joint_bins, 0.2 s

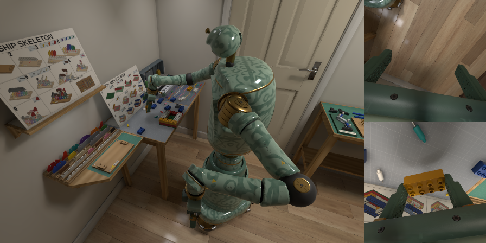R joints 57 37 -48 97 85 -107 56, 573 -218 94, 29 9 -95, -34 94 -1, 63. L joints -62 54 56 135 101 -102 44, 216 470 83, 0 -1 -100, 0 100 -1, 110. Torso joints 279. Base. Camera 227 824 792, 8 -79 -61, -100 -10 0

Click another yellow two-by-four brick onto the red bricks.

114 150 135 151 145 137 78 122 128 128 128 128 128 128 128 255 128 128 128 128
